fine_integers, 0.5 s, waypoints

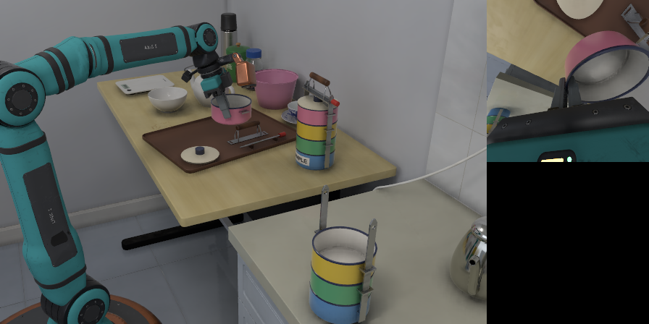R 518 269 174, 31 -13 -94, 39 92 0, 5. Base. Camera 286 -1158 753, 17 87 -45, 98 -20 -1
51828,26931,17412,5521,27474,-917,481,0,0,0

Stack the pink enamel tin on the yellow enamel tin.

54346,5744,23848,5939,27371,-1076,0,-1,-2,0
